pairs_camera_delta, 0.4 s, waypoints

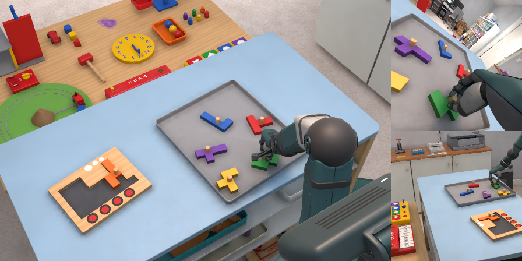R 225 77 1556, 2 63 78, -10 -77 63, 6, tips 15 35 124, 24 58 125, 7 56 125. Base. Camera 1277, 0 -64 -77

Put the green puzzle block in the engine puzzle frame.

position x=+0 y=-4 z=-5 grip=-6 thumb thumb_x=+1 thumb_y=+9 thumb_z=-3 index index_x=-2 index_y=-6 index_z=-2 middle middle_x=+0 middle_y=-3 middle_z=-1 | base forward=+0 left=+0 turn_left=+0.0
